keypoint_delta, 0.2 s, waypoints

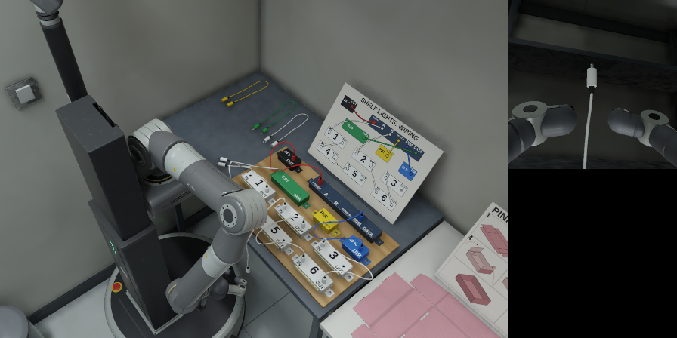R -74 1522 800, 51 64 58, -76 3 65, 26, tips 0 -26 157, 30 124 157, 0 24 160, -30 123 159. Base. Camera 2187, 0 76 64, 100 0 0

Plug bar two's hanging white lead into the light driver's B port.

R517528522498496504509498495t500502499i500498502m500496499r500500500 B500500500
